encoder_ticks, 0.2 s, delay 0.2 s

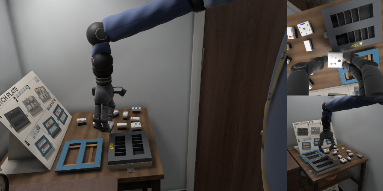R joints 78 50 -98 100 -74 -12 35, 729 -331 95, 3 -1 -100, -25 97 -1, 40, tips 0 -31 176, 15 31 178, -15 31 178. Torso joints 833. Base. Camera 194 372 567, 42 -82 -38, -89 -45 -3
2940,2614,932,3191,1209,1908,2450,40,0,-31,176,15,31,178,-15,31,178,833,0,0,2048

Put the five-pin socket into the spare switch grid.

2928,2642,936,3244,1223,1890,2852,25,0,-20,173,15,21,176,-15,23,176,833,0,0,2048
